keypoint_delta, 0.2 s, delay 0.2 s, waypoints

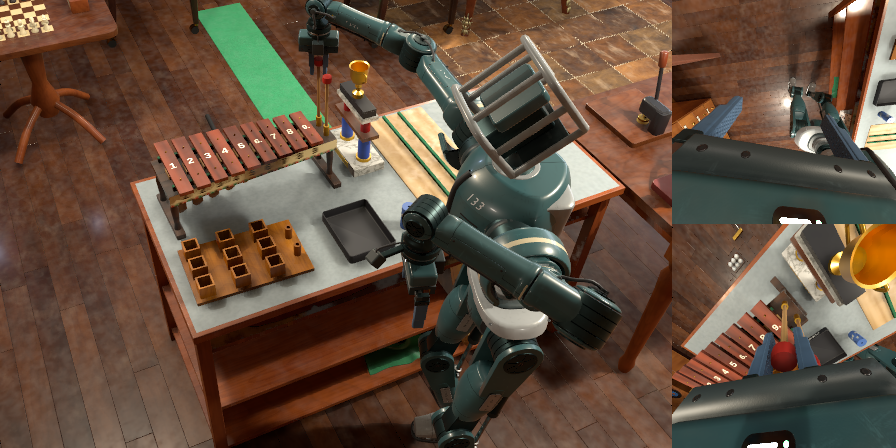R -23 1212 1821, 0 100 0, 100 0 -5, 26. L 168 1069 866, 0 100 0, -8 0 100, 110. Base. Camera 1577, 2 71 70, 100 -2 0

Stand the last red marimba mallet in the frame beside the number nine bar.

R500501500526500498474500501 L500499500 B500500500
